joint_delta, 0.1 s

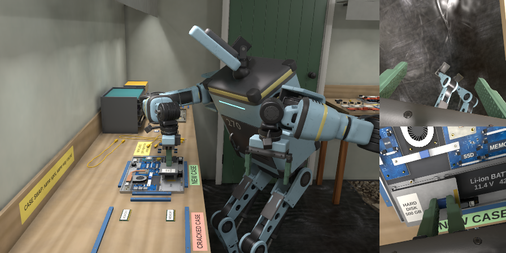R joints 111 16 -81 101 82 -99 114, 460 -18 77, 0 -1 -100, -51 -86 1, 13. L joints 137 90 -92 135 -80 100 -106, 334 389 153, 0 0 -100, 47 -88 0, 110. Torso joints 363. Base. Camera 1046 1083 591, -50 -82 -28, -85 52 1

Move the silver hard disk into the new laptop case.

R495453489450483516496496 L500500500500501500501500 B500500500
